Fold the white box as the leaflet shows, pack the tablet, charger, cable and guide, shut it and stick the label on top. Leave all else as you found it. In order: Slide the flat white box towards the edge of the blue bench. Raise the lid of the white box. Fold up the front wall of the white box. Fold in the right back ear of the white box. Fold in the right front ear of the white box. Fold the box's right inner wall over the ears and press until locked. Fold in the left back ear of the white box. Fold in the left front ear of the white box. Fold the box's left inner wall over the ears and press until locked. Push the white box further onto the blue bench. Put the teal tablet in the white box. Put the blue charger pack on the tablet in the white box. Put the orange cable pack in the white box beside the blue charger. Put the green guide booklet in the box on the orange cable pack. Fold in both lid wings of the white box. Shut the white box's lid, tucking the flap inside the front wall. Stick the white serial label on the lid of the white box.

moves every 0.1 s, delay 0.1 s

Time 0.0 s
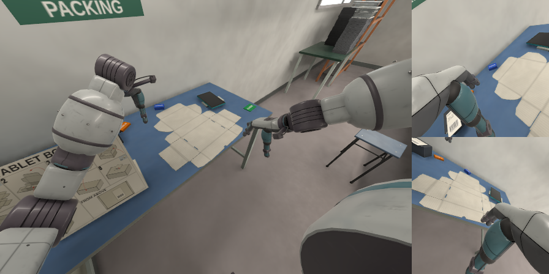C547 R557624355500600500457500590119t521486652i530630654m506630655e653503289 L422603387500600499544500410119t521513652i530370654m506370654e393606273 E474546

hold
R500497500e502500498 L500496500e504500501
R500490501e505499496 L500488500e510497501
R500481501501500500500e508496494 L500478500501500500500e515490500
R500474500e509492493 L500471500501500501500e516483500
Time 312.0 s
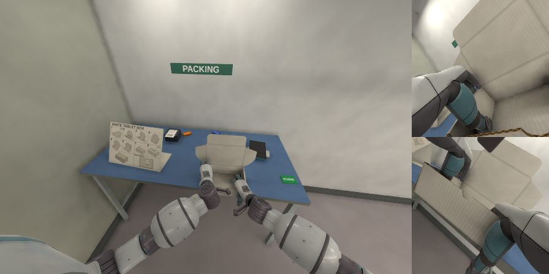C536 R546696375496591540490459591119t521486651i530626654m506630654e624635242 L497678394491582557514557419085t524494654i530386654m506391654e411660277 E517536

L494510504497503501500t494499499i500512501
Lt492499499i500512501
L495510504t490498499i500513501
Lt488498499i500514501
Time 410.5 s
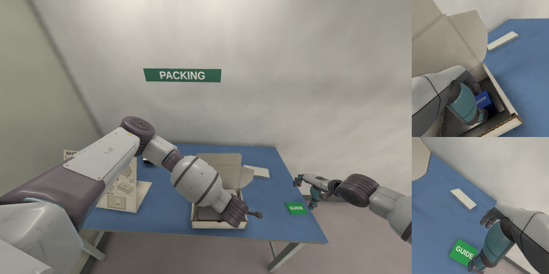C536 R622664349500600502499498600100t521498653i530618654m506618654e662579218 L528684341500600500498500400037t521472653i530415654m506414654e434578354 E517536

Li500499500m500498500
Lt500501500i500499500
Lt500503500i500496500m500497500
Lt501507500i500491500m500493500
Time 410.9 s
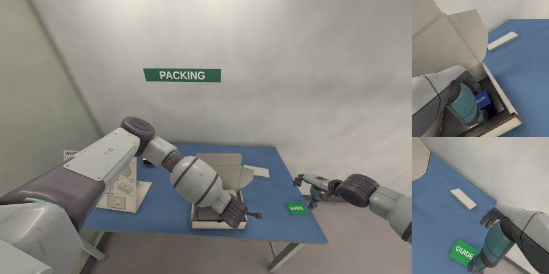C536 R622664348500600502499498600100t521498653i530618654m506618654e662579217 L528684341500600500498500400040t520474653i530413654m506412654e434578354 E517536

L500500500t501508500i500490500
L500495500t501507500i500492500
L500489500i500495500m500498500
L500476500t500499500i500501500
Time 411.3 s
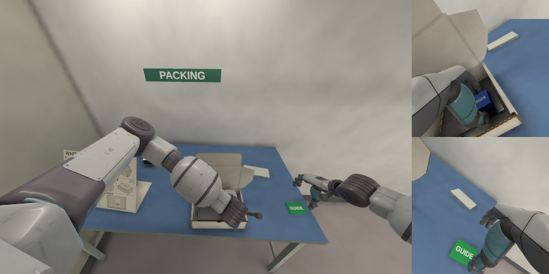C536 R622664348500600502499498600100t521498653i530618654m506618654e662579217 L528684341500600500498500400056t521481653i530403654m506406654e433578354 E517536

L500466500t500497500i500503500e496478503
L500461500e496473504
L500464500e496476503
L500475499
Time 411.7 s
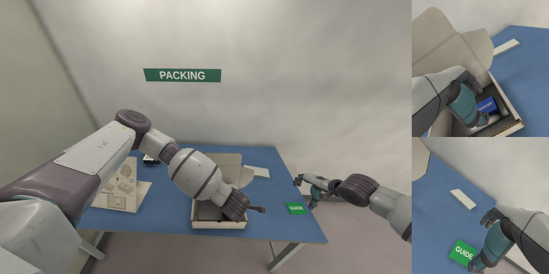C536 R622664349500600502499498600100t521498653i530618654m506618654e662579217 L528671341501600501499501400054t522480653i530405654m506405654e431570355 E517536

L500486500
L500495501
hold
hold
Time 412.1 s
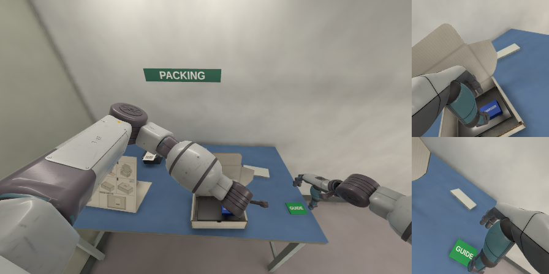C536 R622664348500600502499498600100t521498653i530618654m506618654e662580217 L528663341500600500498500400054t522479653i530405654m506405654e430565356 E517536

hold
L493500500t500502500i500498500m500498500
L483499501500501500500t500506500i500494500m500494500
L468498503500502500500t500508500i500492500m500492500e467491495
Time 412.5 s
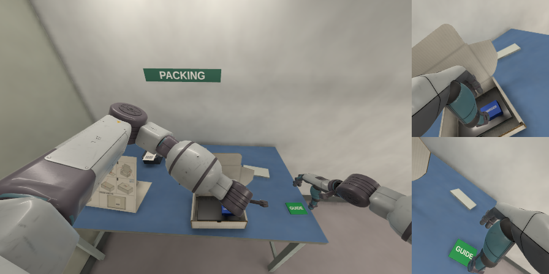C536 R622664348500600502499498600100t521498653i530618654m506618654e662579217 L527663341500600500499500400054t522479653i530405654m506404654e429565355 E517536

L457498504e455488491
L449498504500502500500e446488487
L447498504500502500500e441488482
L447498504499502500500e440489478
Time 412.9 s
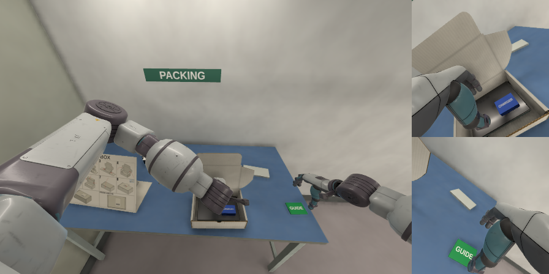C536 R622664349500600502499498600100t521498653i530618654m506618654e662579217 L510662343500600501496501400069t522487653i530397654m506397654e411561352 E517536

L448497505500502500500e440488473
L447498505e440490469
L447497506500501501500e440489465
L447498508e442491460
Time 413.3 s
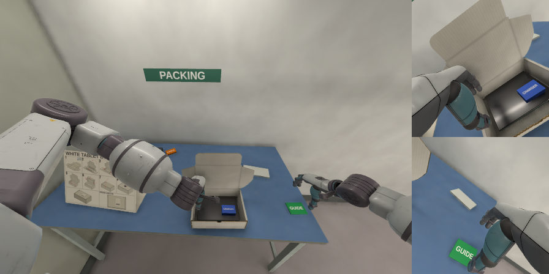C536 R622664349500600502499498600100t521498653i530618654m506618654e662579217 L487661345501600501493501400070t521487653i530397654m506396654e384556341 E517536

L448498510e443494455
L449498513500499500500e443504447
L451499515500498500500e445515442
L455498521500497500500e456514447
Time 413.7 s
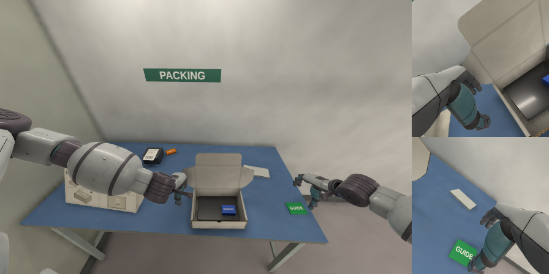C536 R622665348500600502499498600100t521498653i530618654m506618654e662580218 L465661349500600500493500400070t521487653i530397654m506396654e359555322 E517536

L461499527500496500500
L474500537500494500500
L486501545500492500500
L493501551501491500500
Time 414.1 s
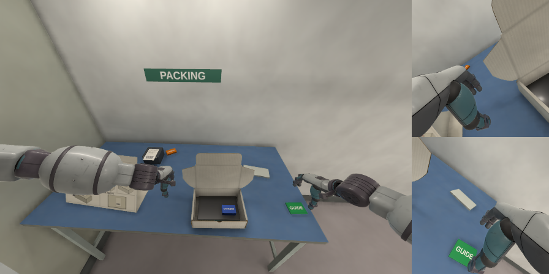C536 R622664349501600502499498600100t521498653i530618654m506618654e662580218 L449660361500600500499500400070t521487653i530397654m506396654e347558307 E517536

L495501554501490500500e516497522
L495501553500490500500e519496525
L494500553501491500500e520497524
L494501552501491501500
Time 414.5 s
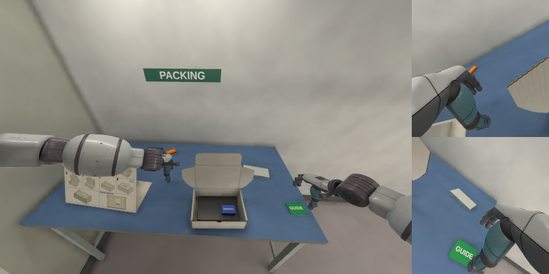C536 R622664349500600502499498600100t521498653i530618654m506618654e662580217 L446661383500600499513499401070t521487653i530397654m506396654e353557314 E517536

L495500553501491501500
L495501553501491500500
L495502553501491500500e524500523
L495501553501490500500e527499524
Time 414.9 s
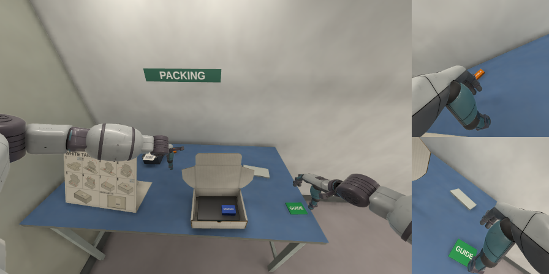C536 R622664348501600502499498600100t521498653i530618654m506618654e662580218 L443661406500600499526499403070t521487653i530397654m506396654e362557324 E517536

L495500553501490501500e528501524
L494501552501491501500e529503523
L494503552501492501500e530505522
L491505551501493500500e529507520
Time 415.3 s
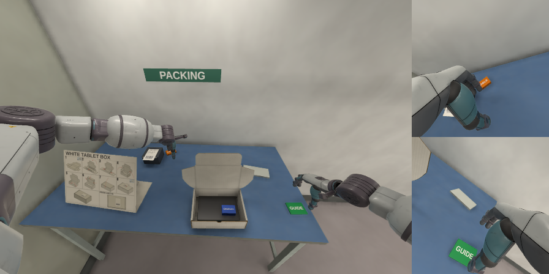C536 R622665348500600502499498600100t521498653i530618654m506618654e662580218 L441662428500600499539499408070t521487653i530397654m506396654e374557334 E517536

L487512548501495500500e529511518
L483519544501497501500e527515515
L482520541502499501500e525516512
L483526530e521518509
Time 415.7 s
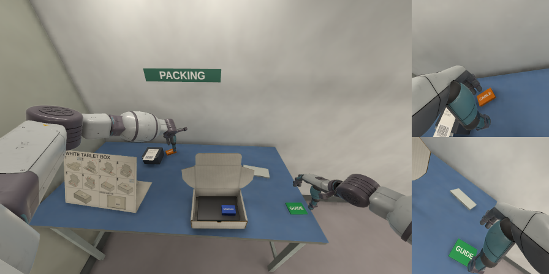C536 R622664349501600502499498600100t521498653i530618654m506618654e662579217 L436666450501600499547499412070t522487653i530397654m506396654e387561342 E517536

L486525521e517517506
L490519512
L494513505
L497507500
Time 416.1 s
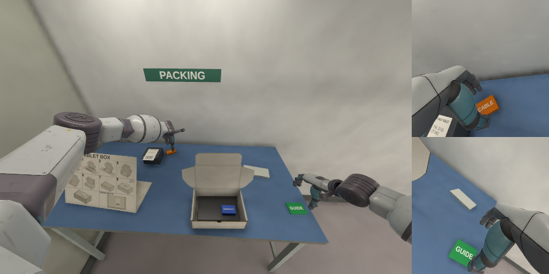C536 R622664348501600502499498600100t521498653i530618654m506618654e662579217 L430676460500600499547499412070t522487653i530397654m506396654e395568345 E517536

L500503499
hold
hold
L499505501t500498500i500502500m500502500
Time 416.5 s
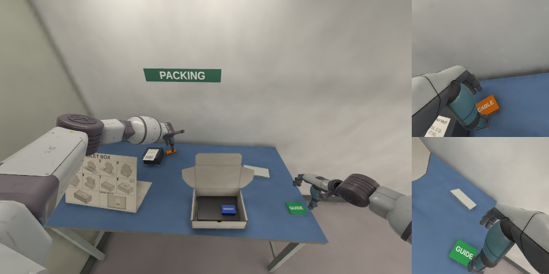C536 R622664349500600502499498600100t521498653i530618654m506618654e662580218 L429678460500600500547500412070t522487653i530397654m506396654e395570345 E517536

L498510502
L497518503500499500500t500499500
L497521503t500498500i500502500m500501500
L498520502t500495500i500505500m500504500
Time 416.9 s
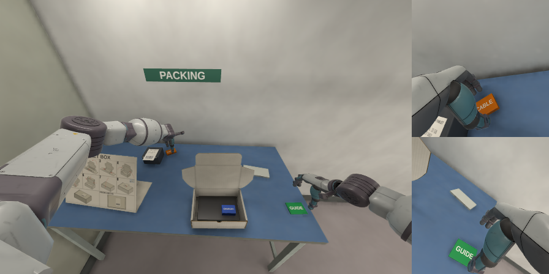C536 R622664349500600502499498600100t521498653i530618654m506618654e662580218 L429682461500600500547500412067t522486653i530398654m506398654e397573346 E517536

L500515501t500491500i500508500m500508500
L500509500t500489500i500510500m500510500
L499505500t500489500i500510500m500511500
Lt500491500i500510500m500511500
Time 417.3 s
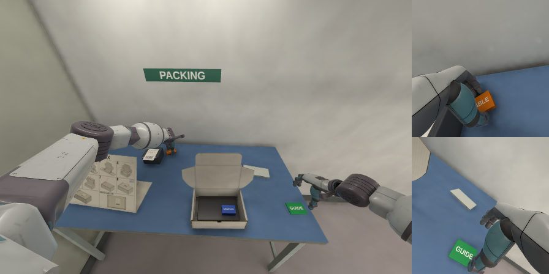C536 R622664349500600502499498600100t521498653i530618654m506618654e662579217 L428689461500600500547500412051t522478653i530407654m506406654e400577346 E517536

Lt500502500i500499500m500499500
Lt500498499i500501499m500499499
Lt500494499i500503499m500500499
Lt500491499i500505499m500502499
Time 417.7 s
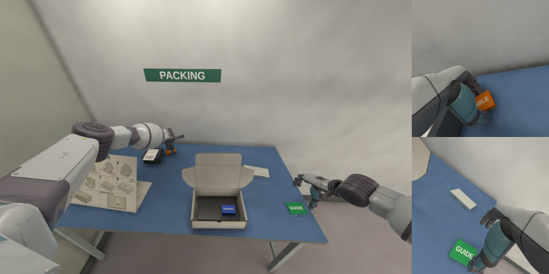C536 R622665349500600502499498600100t521498653i530618654m506618654e662580218 L428689462500600500547500412046t522476653i530410654m506409655e400577346 E517536

hold
L499500500t501491498i500506499m500504499
L499498500t501491499e499495501
L501493500
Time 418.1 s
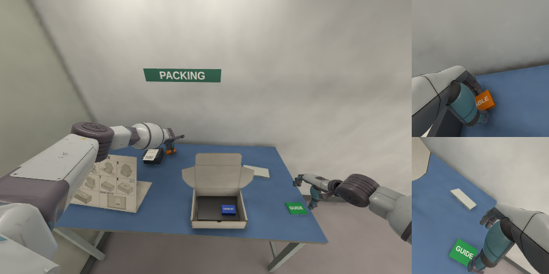C536 R622665348500600502499498600100t521498653i530618654m506618654e662580218 L428689461500600500547500412044t522475653i530410654m506410654e400577346 E517536

L504487498
L508479494
L513471490
L517465487e486476498
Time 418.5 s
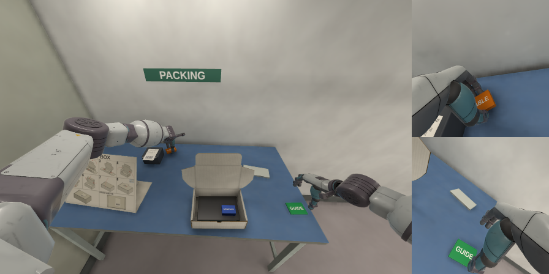C536 R622664348500600502499498600100t521498653i530618654m506618654e662579217 L431682459500600500547500412044t522475653i530411654m506410654e397573345 E517536

L518465486e487476498
L517470488e491482498
L512478490e494488498
L507488495e497492499
